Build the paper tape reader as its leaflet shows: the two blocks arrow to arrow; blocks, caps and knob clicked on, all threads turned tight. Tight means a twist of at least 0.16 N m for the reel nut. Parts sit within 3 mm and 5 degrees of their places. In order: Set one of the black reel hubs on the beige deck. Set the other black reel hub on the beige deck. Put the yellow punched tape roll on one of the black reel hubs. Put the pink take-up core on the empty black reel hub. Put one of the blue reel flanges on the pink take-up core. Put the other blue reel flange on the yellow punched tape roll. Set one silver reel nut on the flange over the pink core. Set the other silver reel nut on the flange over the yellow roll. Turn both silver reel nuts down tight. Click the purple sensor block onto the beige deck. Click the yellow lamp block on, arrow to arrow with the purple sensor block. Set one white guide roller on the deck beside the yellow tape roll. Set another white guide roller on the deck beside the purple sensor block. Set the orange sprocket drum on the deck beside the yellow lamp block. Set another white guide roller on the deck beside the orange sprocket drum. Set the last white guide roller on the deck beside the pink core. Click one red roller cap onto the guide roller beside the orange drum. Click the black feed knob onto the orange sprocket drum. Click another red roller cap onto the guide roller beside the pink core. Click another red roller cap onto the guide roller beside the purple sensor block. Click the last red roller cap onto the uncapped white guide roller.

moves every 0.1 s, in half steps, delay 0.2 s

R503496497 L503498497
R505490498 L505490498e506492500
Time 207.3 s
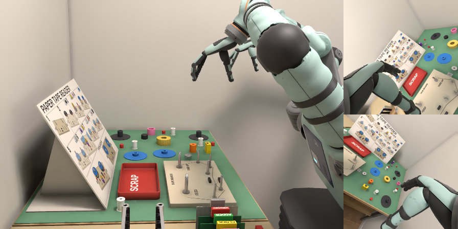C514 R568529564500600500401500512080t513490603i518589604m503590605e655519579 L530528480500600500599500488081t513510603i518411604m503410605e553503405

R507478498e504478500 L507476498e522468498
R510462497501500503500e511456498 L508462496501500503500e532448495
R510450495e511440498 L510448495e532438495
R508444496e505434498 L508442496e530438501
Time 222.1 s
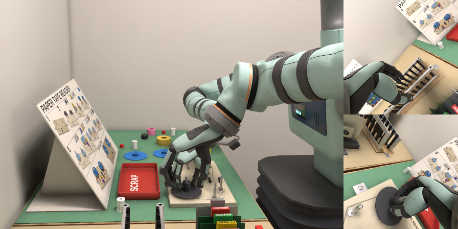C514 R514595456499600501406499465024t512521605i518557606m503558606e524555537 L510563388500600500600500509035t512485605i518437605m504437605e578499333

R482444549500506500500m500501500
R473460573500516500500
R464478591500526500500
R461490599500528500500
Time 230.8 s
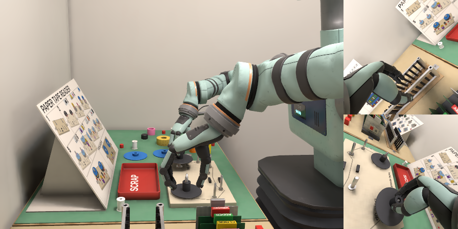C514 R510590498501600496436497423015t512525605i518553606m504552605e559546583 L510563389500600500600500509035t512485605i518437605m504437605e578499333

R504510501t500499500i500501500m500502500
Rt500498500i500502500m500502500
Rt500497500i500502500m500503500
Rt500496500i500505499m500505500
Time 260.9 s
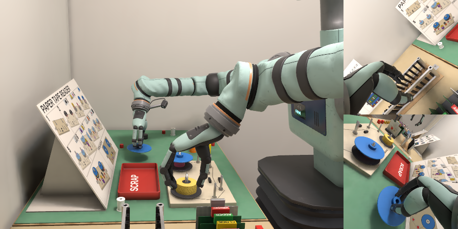C514 R478591518499600500484500401015t513524605i518552606m504552605e544546574 L510562389500600500600500509035t512485605i518437605m504437605e578499333

R553484415
R553484415
R553484415
R551484416
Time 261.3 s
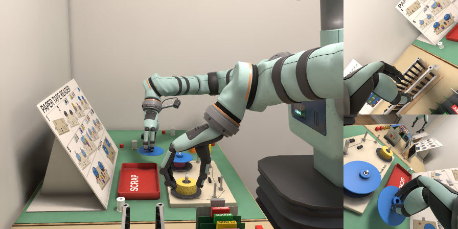C514 R489587499499600501484500401015t512525604i518552606m503552605e543546573 L510563389500600500600500509035t512485605i518437605m504437605e578499333

R551484416
R551484416
R553486417
R553488417
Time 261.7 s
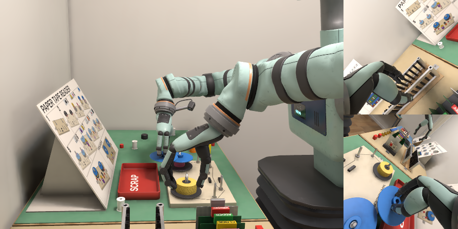C514 R500584480499600500484500401015t512525604i518552606m503552605e537547567 L510563389500600500600500509035t512485605i518437605m504437605e578499333

R550492418
R541498436
R528504459
R516504480
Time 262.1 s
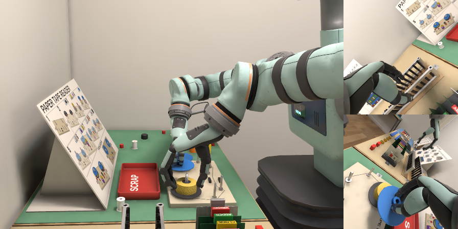C514 R510582462499600500484500401015t512525604i518552606m503552605e529548555 L510563388500600500600500509035t512485605i518437605m504437605e578499333

Rt502512497m500496499
R502496501
hold
R502498501
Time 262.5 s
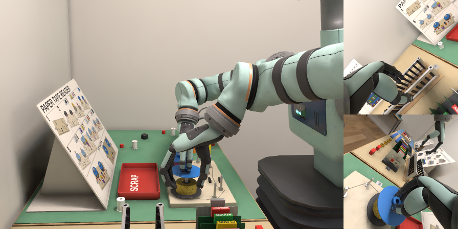C514 R514583456499600500484500401015t512525604i518552606m503552605e527550550 L510563388500600500600500509035t512485605i518437605m504437605e578499333

R502504501499500497500
R502508501498500495500
R501512503
R501518503t501510497i499493498m500498499
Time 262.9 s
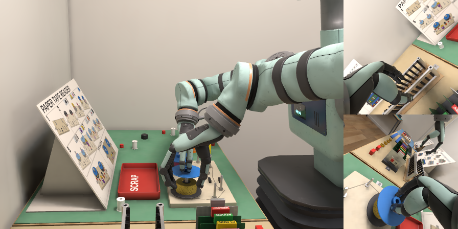C514 R514584455500600500484500401015t513525605i518552606m503552605e527550550 L510563388500600500600500509035t512485605i518437605m504437605e578499333

R502522501t500504499i500497499m500499499
R502522501t500499500i500501500m500501500
R501514503t500499500i500501500m500501500
Rt500498500i500502500m500502500
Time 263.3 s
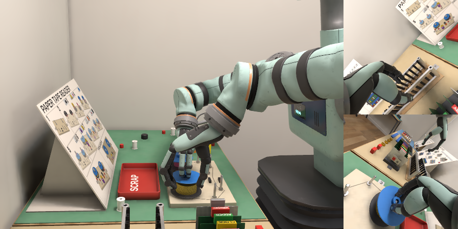C514 R514588455502600499484499401015t513524605i518552606m503552605e529553550 L510563388500600500600500509035t512485605i518437605m504437605e578499333

R502498501t500498500i500502500m500503500
Rt500496500i500504500m500504500e501508496
Rt500497500i500504500m500504500
Rt500499500
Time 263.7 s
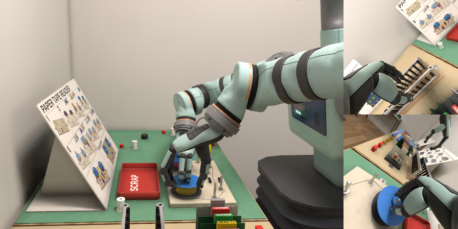C514 R514590455502600499484499401020t513522605i519555606m503554605e529555550 L510563388500600500600500509035t512485605i518437605m504437605e578499333

R504494501
R503478503500502500500t500496499i499504499m500505500
R498462510500504500500t500496499
R483462539500514500500t500497500
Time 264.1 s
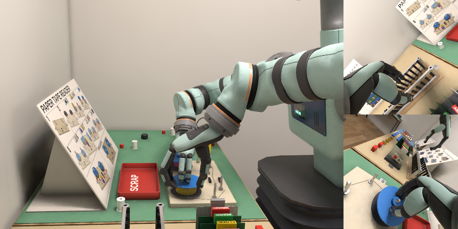C514 R514590455502600499484499401025t513520605i519558606m503558605e530555550 L510563388500600500600500509035t512485605i518437605m504437605e578499333

R468472573500528500500i500502500
R463484593500540500500
R461492597502546501500
R460496596503546499500
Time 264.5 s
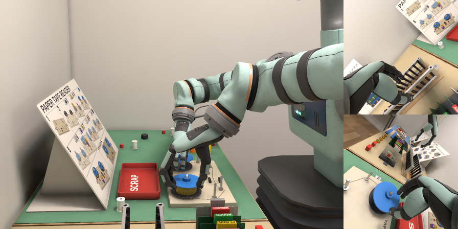C514 R510583464502600499472499404033t513516604i518562605m503562605e532549558 L510563388500600500600500509035t512485605i518437605m504437605e578499333

R458496593503542499500
R458498593502540501500
R460498594502538501500
R460498596502538501500e543478538
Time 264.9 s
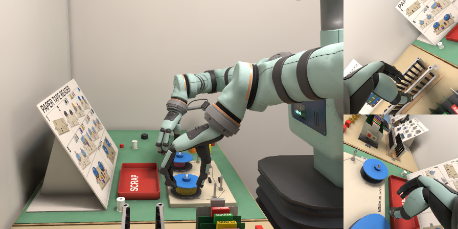C514 R501582485502600499441500419033t513516605i518562605m503562605e542543573 L510563389500600500600500509035t512485605i518437605m504437605e578499333

R460498596502538501500
R460498594502538501500
R460498594502538501500
R458496593502538501500
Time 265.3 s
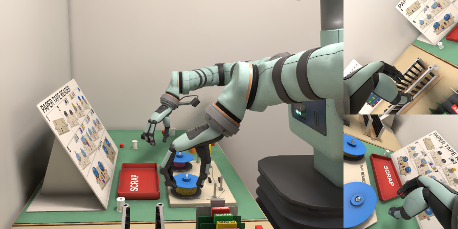C514 R492582507502600499420501440033t513516605i518562605m503562605e552537582 L510563389500600500600500509035t512485605i518437605m504437605e578499333

R458496593502540501500
R457498593502542501500
R454498589502544501500
R447500585502546501500
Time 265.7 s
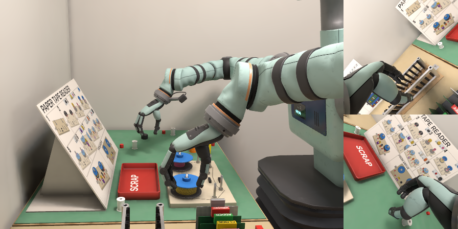C514 R483583528502600499406501466033t513516605i518562605m503562605e559531586 L510563389500600500600500509035t512485605i518437605m504437605e578499333

R438504579503548503500
R425508562503544503500
R414510542502540501500
R406516518502542501500
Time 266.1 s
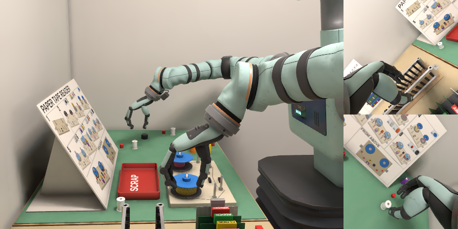C514 R470583548501600499400501501033t513516605i518562605m503562605e558532586 L510562389500600500600500509035t512485605i518437605m504437605e578499333

R405520496501544503500
R428524488504534501500
R456524488504520501500
R480512490
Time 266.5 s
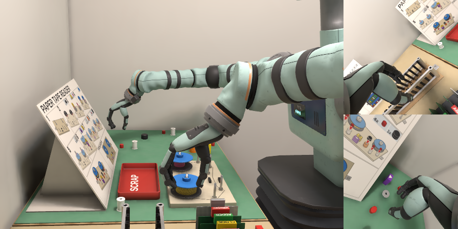C514 R450587554501600499406501533033t513516605i518562605m503562605e542540574 L510563389500600500600500509035t512485605i518437605m504437605e578499333

R496502494501502503500
hold
hold
hold
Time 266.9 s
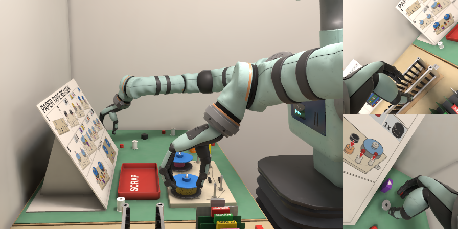C514 R444591553501600500409500542033t513517605i518562605m503562605e536543567 L510562389500600500600500509035t512485605i518437605m504437605e578499333

R501496498
R501502498
R503512499
R503526499
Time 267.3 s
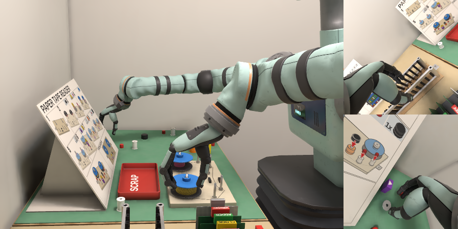C514 R444591553500600500409500542033t513517605i518562605m503562605e536543567 L510563389500600500600500509035t512485605i518437605m504437605e578499333

R503538499
R503540499
R503530499
R503516499t500506500i500496500m501495500
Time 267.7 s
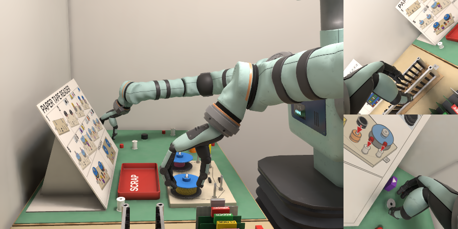C514 R444597552500600500409500542033t513517605i518562605m503562605e536546565 L510563389500600500600500509035t512485605i518437605m504437605e578499333

R503506499
Ri500496500
Rt500505500i500496500m500495500
Rt500504500i500496500m500496500
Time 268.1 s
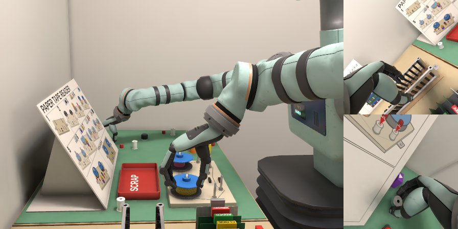C514 R443602552500600500409500542027t513520605i518560605m504559605e536549564 L510563389500600500600500509035t512485605i518437605m504437605e578499333

Rt500502500i500496500m500495500
Rt500502499i500499500m500499500
Rt500506498i500498499m500499499
R503490499t501511497i500496499m500498499
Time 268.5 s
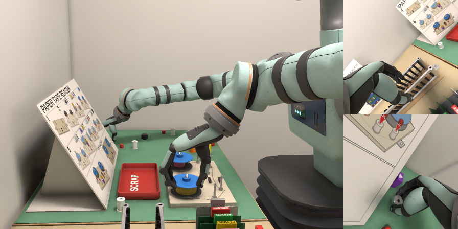C514 R443602552500600500409500542021t513522605i518557605m504555605e536549564 L510563389500600500600500509035t512485605i518437605m504437605e578499333

R503478499t501512497i499494499
R508462501499494502500i499494498m500496498
R521446501499482502500i499493498m500495498
R539438504500468500500t500508498i500494498
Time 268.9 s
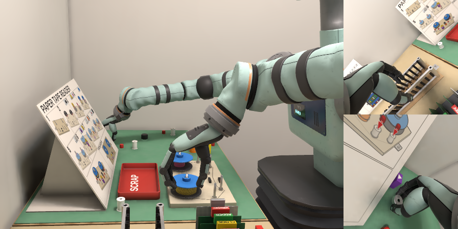C514 R443601552500600500409500542019t513524604i518557605m504556605e536548565 L510563389500600500600500509035t512485605i518437605m504437605e578499333

R564440507500452500500t500509498i500494499m500496499
R582448503500444500500t500510498
R592458494499446497500t500510497
R593466480499450497500i500493498
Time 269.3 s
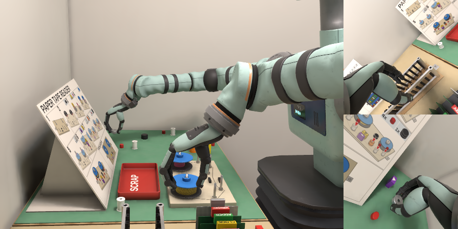C514 R452589553499600501402499519019t513524604i518556605m503555605e545541576 L510563389500600500600500509035t512485605i518437605m504437605e578499333

R587474462498450499500
R581482445499446497500
R575488432499442497500
R571492426498440499500
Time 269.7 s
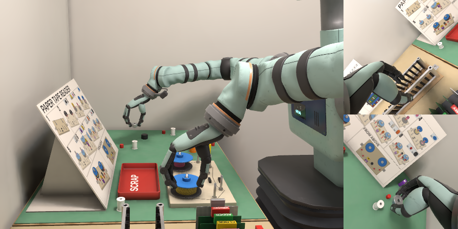C514 R471582548499600500402499480019t513524604i518556605m503556605e560531587 L510562389500600500600500509035t512485605i518437605m504437605e578499333

R566494420498444499500
R563496417499446497500
R562496414499446497500
R561498416498446499500
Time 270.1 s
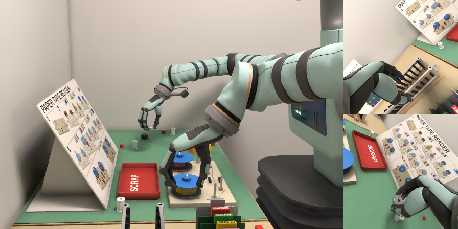C514 R486580532499600500420499440019t512524604i518556605m503556605e564528589 L510563389500600500600500509035t512485605i518437605m504437605e578499333

R561500416498442499500
R558500419500442500500
R553502426500446500500
R547506437498456499500
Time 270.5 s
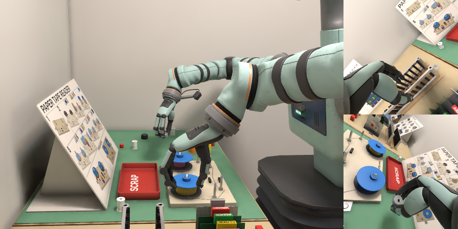C514 R499581514500600500451500413019t512524604i518556605m503556605e560533587 L510563389500600500600500509035t512485605i518437605m504437605e578499333

R535510451498472499500
R523510468499486497500t501507499i499496499
R512502485
R505498498500500500500
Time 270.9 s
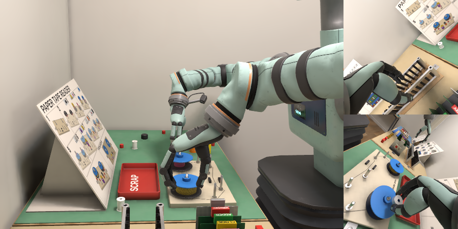C514 R509583500499600500481500402019t512524604i518556605m503556605e554539582 L510563389500600500600500509035t512485605i518437605m504437605e578499333

Rt501508498m500497499
hold
R502502501
R504508501501500503500
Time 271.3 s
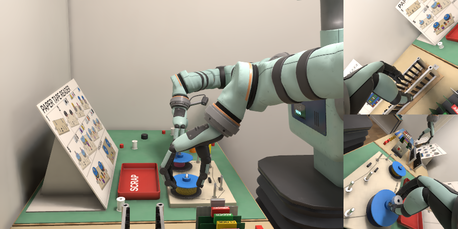C514 R510583498500600500483500401019t513523605i518556605m503555605e553540581 L510563389500600500600500509035t512485605i518437605m504437605e578499333

R504512501503500503500
R504514501
R502510501
hold
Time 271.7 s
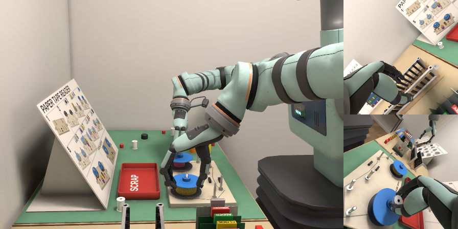C514 R510585498499600501483501401019t513523605i518556605m503555605e553541581 L510563389500600500600500509035t512485605i518437605m504437605e578499333

hold
R502500501t500507498i500496499
Rt500503500i500499500m500499500
R502500501t500499500i500501500m500501500
R502498501t500499500
R502480501500504500500t500498500i500502500m500502500
R502462505500512500500t500498500i500503500m500503500
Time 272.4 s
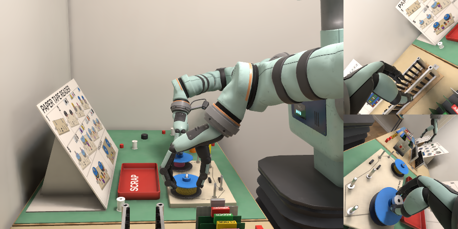C514 R510587498499600501483501401021t513523605i518557605m503555605e553542581 L510563389500600500600500509035t512485605i518437605m504437605e578499333

R508464529500530500500t500494500i500505500m500506500
R517476556498550499500t500495500i500504500
R523498575498560499500
R524520584500560500500
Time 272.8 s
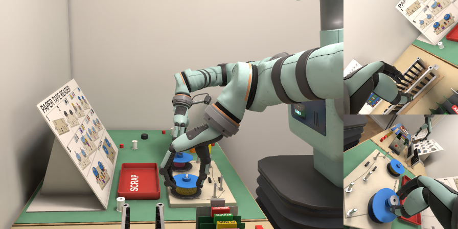C514 R511582501499600501472501404026t513520605i518560605m503559605e556537584 L510563389500600500600500509035t512485605i518437605m504437605e578499333

R523530581500560500500
R521532570500556500500
R515532551500538500500
R511528534500520500500
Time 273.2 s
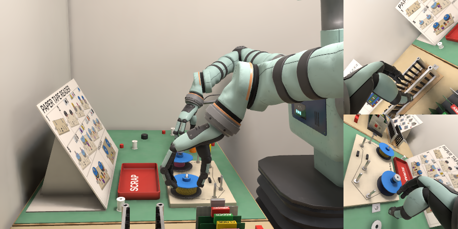C514 R516585518500600500432500427033t513517605i518562605m503562605e573519591 L511562389500600500600500509035t512485605i518437605m504437605e578499333

R508516518500510500500
R504502506
hold
hold
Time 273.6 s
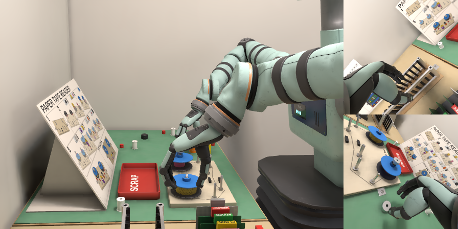C514 R518591526500600500419500442033t513517605i518562605m503562605e578513592 L510563389500600500600500509035t512485605i518437605m504437605e578499333

R502510501
R502524501
R502534501
R503540499
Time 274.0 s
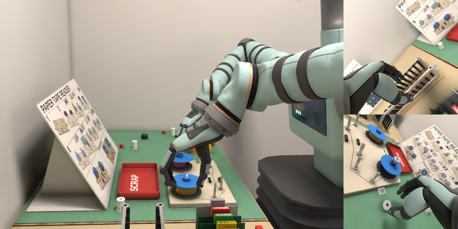C514 R518592526500600500418500442033t513517605i518562605m503562605e578515592 L510563389500600500600500509035t512485605i518437605m504437605e578499333

R503534499
R502522501t500504500i500497500m501497500
R503510499t500506500i500495500m501495500
R503502499t500506500
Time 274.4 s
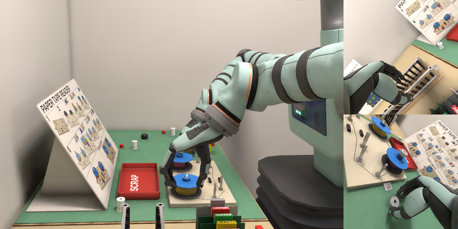C514 R518601526500600500418500442033t513517605i518562605m503562605e578525593 L510563389500600500600500509035t512485605i518437605m504437605e578499333

Rt500505500i500495500m500495500
R502498501t500505500i500495500m500495500
Rt500499500i500499500m500495500
Rt500499500m500495500
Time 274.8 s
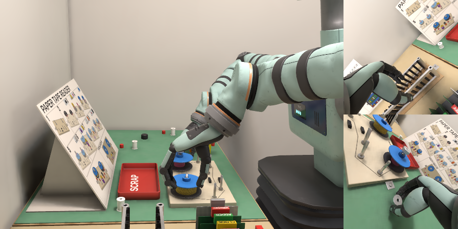C514 R518602526500600500418500442023t513522605i518558605m504558605e578527593 L510562389500600500600500509035t512485605i518437605m504437605e578499333

Rt500505498i500497499m500500499
R503496499t501511497i500494498m500500499
R503484499t500512497i500494499
R503468499t500509498m500498499
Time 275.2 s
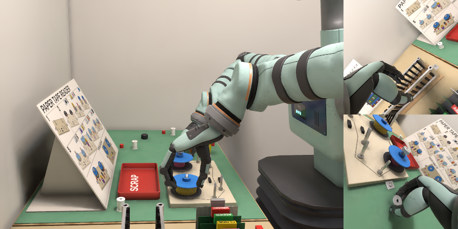C514 R518602526500600500418500442021t513521605i518557605m504554606e578527593 L510563389500600500600500509035t512485605i518437605m504437605e578499333

R501452496500498500500m500497499
R497438490500496500500t501508498i499493498
R486430469500492500500
R476430450500490500500
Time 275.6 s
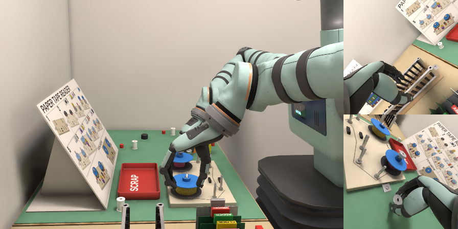C514 R518597526500600500419500442020t512524604i518557606m504555605e578521593 L510563389500600500600500509035t512485605i518437605m504437605e578499333

R467442434500492500500t502509498
R461460421500492500500
R460474414499490502500t502510498
R464480409499492502500t501510498i500493498
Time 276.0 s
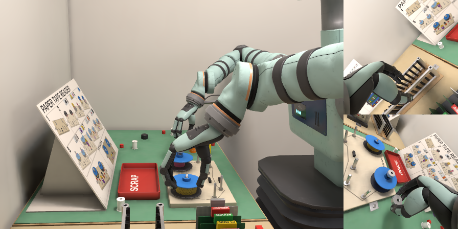C514 R513583516500600501422501437019t512523604i518556605m504555605e571523591 L510563389500600500600500509035t512485605i518437605m504437605e578499333

R473484407499492502500t501511497
R485486404499492502500i500492498m500497499
R498490403500492500500
R511492402500492500500t501511497
